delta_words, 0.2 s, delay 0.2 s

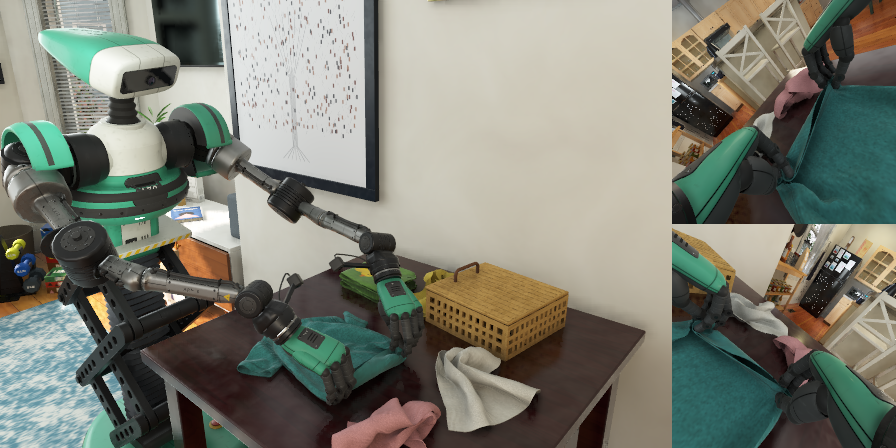R -13 575 796, 20 98 8, 89 -15 -44, 0, tips 16 43 122, 21 56 125, 4 54 124, -13 51 122, -27 53 109. L 104 582 935, 4 99 -13, -31 14 94, 0, tips 4 -58 115, 19 -43 120, 3 -64 128, -13 -51 122, -27 -53 109. Camera 1352, -1 32 95, 100 3 0

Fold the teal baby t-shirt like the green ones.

R right 3 up 1 near 1 tipaway 0 open 1t500502499i500497499m500503500r500504500l499504500 L right 1 near 3t513493497i501499500m501514494r500496501l499496500
